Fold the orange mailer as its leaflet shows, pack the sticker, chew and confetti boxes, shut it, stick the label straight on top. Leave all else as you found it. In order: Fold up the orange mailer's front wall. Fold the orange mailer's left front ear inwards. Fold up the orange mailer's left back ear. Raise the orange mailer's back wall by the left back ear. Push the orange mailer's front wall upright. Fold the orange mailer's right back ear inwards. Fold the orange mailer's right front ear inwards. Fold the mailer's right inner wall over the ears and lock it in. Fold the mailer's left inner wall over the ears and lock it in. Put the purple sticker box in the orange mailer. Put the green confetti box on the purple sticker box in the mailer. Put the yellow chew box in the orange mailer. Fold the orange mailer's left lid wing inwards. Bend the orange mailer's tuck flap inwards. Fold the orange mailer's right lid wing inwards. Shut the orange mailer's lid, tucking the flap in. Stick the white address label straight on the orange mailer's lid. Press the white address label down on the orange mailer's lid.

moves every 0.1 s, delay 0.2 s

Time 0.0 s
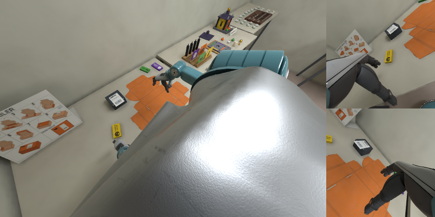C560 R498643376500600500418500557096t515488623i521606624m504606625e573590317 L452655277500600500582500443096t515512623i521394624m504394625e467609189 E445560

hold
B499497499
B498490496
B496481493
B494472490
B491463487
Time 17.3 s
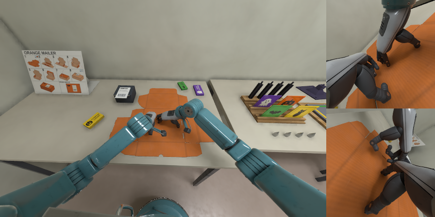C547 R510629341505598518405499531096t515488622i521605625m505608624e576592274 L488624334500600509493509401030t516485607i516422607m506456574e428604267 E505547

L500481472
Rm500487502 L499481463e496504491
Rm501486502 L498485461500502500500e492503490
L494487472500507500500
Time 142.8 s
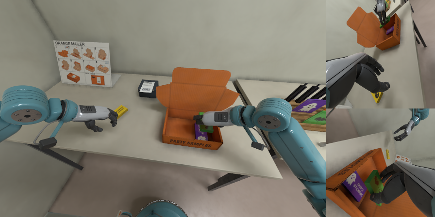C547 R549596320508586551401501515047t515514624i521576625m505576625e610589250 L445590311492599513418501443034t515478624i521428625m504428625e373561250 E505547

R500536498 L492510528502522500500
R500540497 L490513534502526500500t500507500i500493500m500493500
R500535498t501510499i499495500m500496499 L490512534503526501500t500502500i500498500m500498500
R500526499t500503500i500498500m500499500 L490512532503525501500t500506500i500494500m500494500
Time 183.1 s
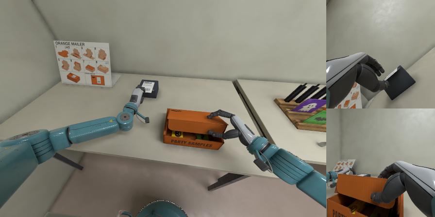C547 R550589312425553540511450586045t515517624i521576625m504577625e628575215 L472601373511558581492581442026t515473624i521433625m504432626e404578283 E505547

Rm500496499
hold
Rt499504500
L499499499
hold
Rm500495499
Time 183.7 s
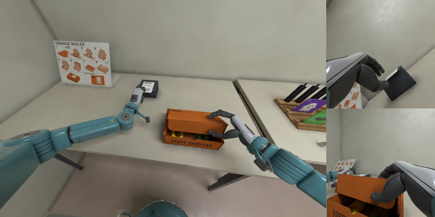C547 R550589312425553540511450586045t515517624i521576625m504577625e628574216 L473601374510558581493582443026t515473624i521433625m504432626e405578283 E505547

hold
Rt499504500
R499506499505500500500
R497516495514501499500
R497521492513502497500
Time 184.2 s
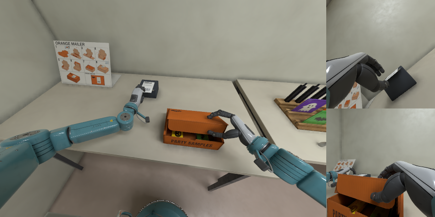C547 R550589312425552540511449586044t515517625i521576625m504576625e628574216 L472600373510558581493582443026t515473624i521433625m504432626e404578283 E505547

R498519493503503496500t500504499
R498513496492502498500
R498508496486501500500t501505499
R499505496483501501500
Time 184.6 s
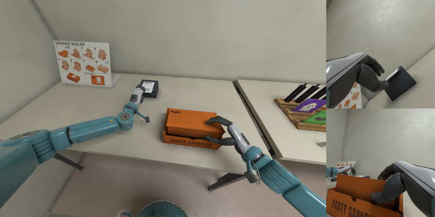C547 R550596310428551548511440579045t514516625i521576625m505577625e619585207 L472600373510558581493582443026t515473624i521433625m504432626e404578283 E505547

R499504496483500502500t501506500e521472519
R499504497483500502500m499492499e520471522
R499503498482500502500
R500503500482500503500
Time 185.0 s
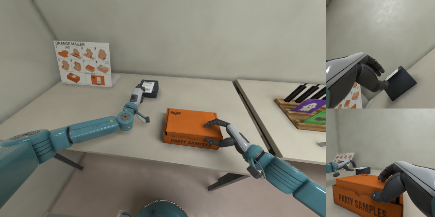C547 R549599308427559535512460591043t515519624i521576625m504578626e627576213 L472600373510558581493582443026t515473624i521433625m504432626e404578283 E505547

R501504500482500503500t500501500m500496499
R501504500482500502500t500497500
R501504501483500502500t500496500m500499499
R500503500487500502500
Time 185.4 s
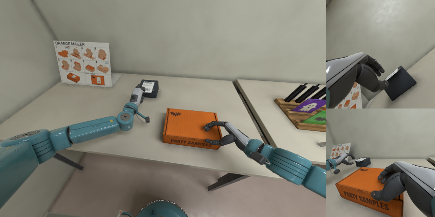C547 R549600307425563519513486598037t515522624i521576625m504572625e633565222 L472600373510558581493582443026t515473624i521433625m504432626e404578283 E505547

R500503499493500501500m500501500
R502498499497500500500m499501501
R505488499m499501501
R506481502501495498500
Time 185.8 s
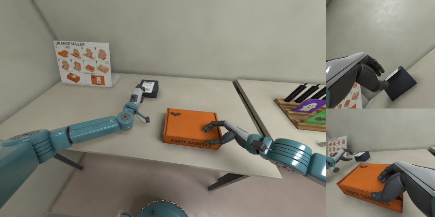C547 R549600307424564510513501599042t515518624i521576625m505574624e634561227 L472600373510558581493582443026t515473624i521433625m504432626e404578283 E505547

R504483508505488494500m500501500
R502489514507483491500t500502500i500499500m500500501
R500494516508480490500t500507499i500496500m500498500
R498497516509478489500t500501500i500499500m501500500
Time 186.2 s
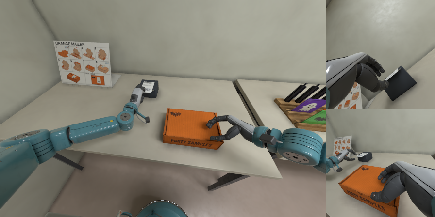C547 R551594309427569504502497600042t515518624i521576625m504574625e636555229 L472600373510558581493582443026t515473624i521433625m504432626e404578283 E505547

R498498516509477488500t500506499i500496499m500498499
R500498515509477488500t500500501i500499500m500499500
R504498515510477489500t500504500i500497500m500498500
R507498514510478489500t500499501i500500501
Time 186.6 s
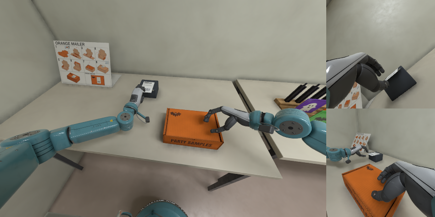C547 R552593315441580491469487594035t515523624i521572625m504573625e633558238 L472600373510558581493582443026t515473624i521433625m504432626e404578283 E505547

R510498513509478489500t500499500
R514498513509477488500
R517498513510477488500
R521499512510478488500i500499500
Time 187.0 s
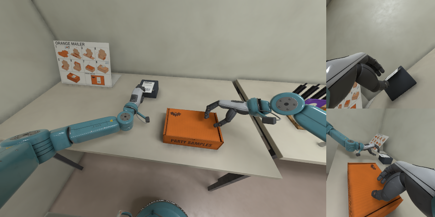C547 R556593321458590486438483576034t515523625i521572626m504572625e629561248 L472600373510558581493582443026t515473624i521433625m504432626e404578283 E505547

R524499511509478488500
R526499511509478488500
R528499511509478488500
R529499510509478488500
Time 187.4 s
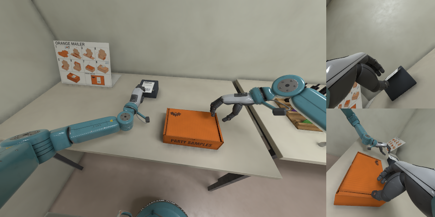C547 R566592326479597489414487549034t515522624i521571626m504572625e625561257 L472600373510558581493582443026t515473624i521433625m504432626e404578283 E505547

R529499509509478488500
R523500507507483491500
R511500504504491496500
R503500501501498498500
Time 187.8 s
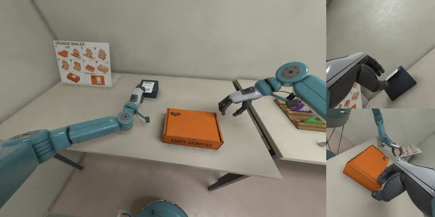C547 R579592331498600498402498518034t515522624i521571626m504572625e622559263 L472600373510558581493582443026t515473624i521433625m504432626e404578283 E505547

hold
hold
L503505510
L505509520
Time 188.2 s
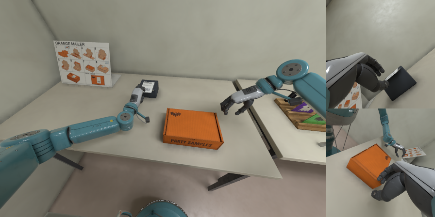C547 R581592331500600500401500513034t515522624i521571626m504572625e621558265 L472600373510558581493582443026t515473624i521433625m504432626e404578283 E505547

L505509521
L504506518
L503503516
L502502514
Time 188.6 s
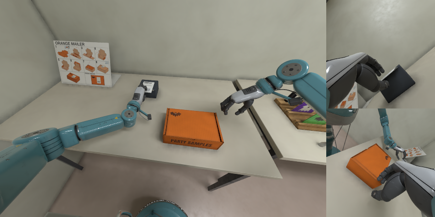C547 R580592331500600500401500514034t515522624i521571626m504572625e621558265 L474604380510558581493582443026t515473624i521433625m504432626e409579285 E505547

L501501508
hold
hold
Lt500497500i500501500m500504499
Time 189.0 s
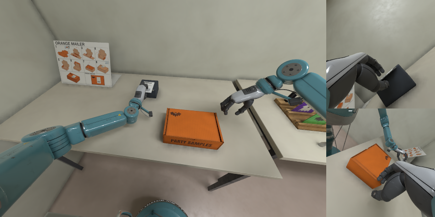C547 R580592331500600500401500514034t515522624i521571626m504572625e621558265 L475604385510558581493582443026t515473624i521433625m504432626e413580287 E505547

Lt500495500i500503500m500506499
L500500501
Lt500496500i500503500m500505500
Lt500496500i500503500m500504500
Lt500496500i500503500m500504500
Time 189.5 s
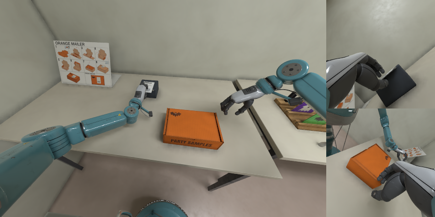C547 R580592331500600500401500514034t515522624i521571626m504572625e621558265 L475604385510558581493582443018t515469624i521435625m504437625e413580287 E505547

Lt500496500i500503500m500504500
Lt500496500i500504500m500504500
Lt500496500m500504500
Lt500496500i500504500m500505500
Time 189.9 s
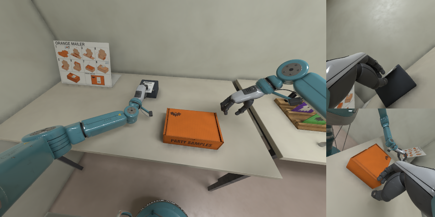C547 R580592331500600500401500514034t515522624i521571626m504572625e621558265 L475604386510558581493582443009t515465624i521438625m504442625e413580287 E505547

Lt500495500i500504500m500499500
Lt500499499i500504500m500500499
Lt500500499i500504500
Lt501494498i500502499m500504499
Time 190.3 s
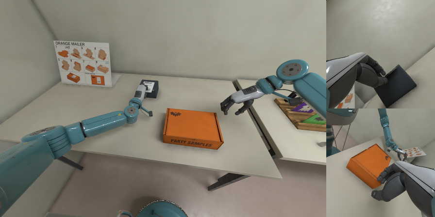C547 R580592331500600500401500514034t515522624i521571626m504572625e621558265 L475604385510558581493582443004t515462625i521443625m504444626e413580288 E505547

Lt501483495i499507497m500506498
Lt503474489i499512494m501508496
Lt503475489i499515493m501511495
L500503500500500500500t503478490i499516493
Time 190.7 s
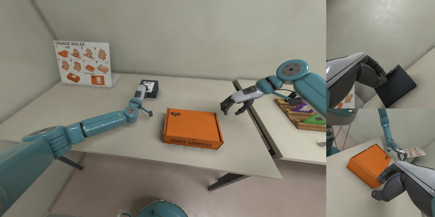C547 R580592331500600500401500514034t515522624i521571626m504572625e621558265 L475604386510557581493582443000t515459624i521445625m504443626e413580288 E505547

hold
Lm500511495
hold
Lt503480491
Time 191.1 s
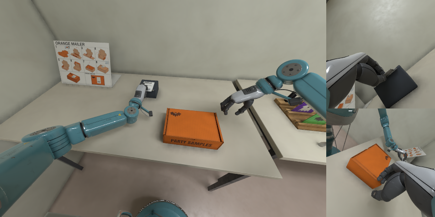C547 R580592331500600500401500514034t515522624i521571626m504572625e621558265 L475603386510557582493583444000t515456623i520445625m504444626e413580288 E505547

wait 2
L499495500
L499487500e494491503
L499480499
L500476498
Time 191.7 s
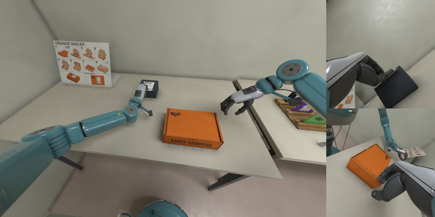C547 R580592331500600500401500514034t515522624i521571626m504572625e621558264 L475602386510557582493582443000t515456623i520446624m503445625e413579287 E505547

L500472500
L500466501
L500459500e492480507
L500458500e492478508
